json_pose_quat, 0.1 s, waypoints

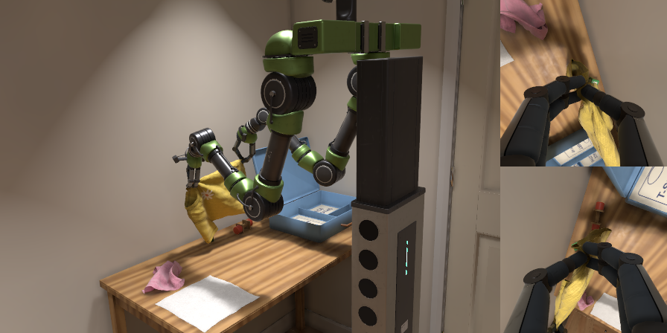R 634 -119 357, 31 0 -95, -86 -43 -28, 0, tips 0 -4 140, 12 7 144, -12 7 144. L 631 177 316, 31 0 -95, 87 -42 28, 0, tips 0 5 140, 12 -6 143, -12 -8 144. Base. Camera -714 1196 782, 68 -69 -24, -72 -69 -5
{"right": {"position": [0.634, -0.119, 0.357], "rotation": [0.086, -0.835, 0.528, -0.132], "gripper": 0.000, "thumb": [0.000, -0.004, 0.140], "index": [0.012, 0.007, 0.144], "middle": [-0.012, 0.007, 0.144]}, "left": {"position": [0.631, 0.177, 0.316], "rotation": [0.083, 0.831, 0.534, 0.133], "gripper": 0.000, "thumb": [0.000, 0.005, 0.140], "index": [0.012, -0.006, 0.143], "middle": [-0.012, -0.008, 0.144]}, "base": [0.000, 0.000, 0.000]}

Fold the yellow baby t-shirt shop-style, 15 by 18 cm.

{"right": {"position": [0.609, -0.120, 0.339], "rotation": [0.080, -0.836, 0.528, -0.126], "thumb": [0.000, 0.016, 0.127], "index": [0.012, -0.012, 0.134], "middle": [-0.012, -0.012, 0.134]}, "left": {"position": [0.608, 0.176, 0.299], "rotation": [0.082, 0.831, 0.534, 0.129], "thumb": [0.000, -0.016, 0.127], "index": [0.012, 0.011, 0.134], "middle": [-0.012, 0.012, 0.133]}}
